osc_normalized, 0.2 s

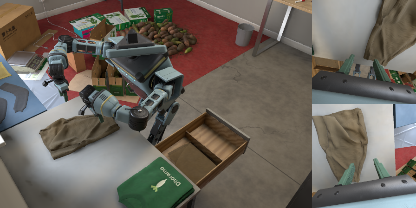R 508 -202 392, 0 1 -100, -2 -100 -1, 56. L 440 94 392, -18 0 -98, -3 -100 0, 56. Base. Camera 962 1162 1558, -50 -55 -68, -75 66 2

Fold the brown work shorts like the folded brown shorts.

[0.000, 0.000, 0.000, 0.000, 0.000, 0.000, -0.02, 0.000, 0.000, 0.000, 0.000, 0.000, 0.000, -0.02, 0.040, -0.058, 0.000]
